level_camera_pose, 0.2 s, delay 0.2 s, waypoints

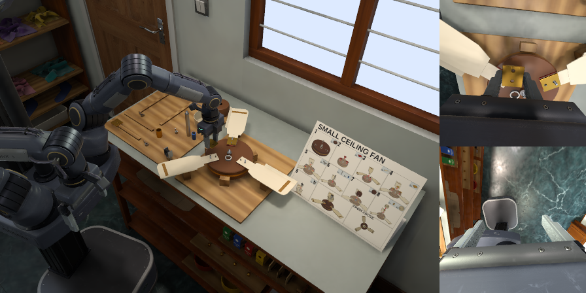R -345 801 602, 0 100 0, -39 0 -92, 110. L -43 1070 1138, 0 100 0, 65 0 76, 39. Base. Camera 1201, -1 69 72, 100 1 0
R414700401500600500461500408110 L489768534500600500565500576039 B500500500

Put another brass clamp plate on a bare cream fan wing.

L503766527500600500565500576001
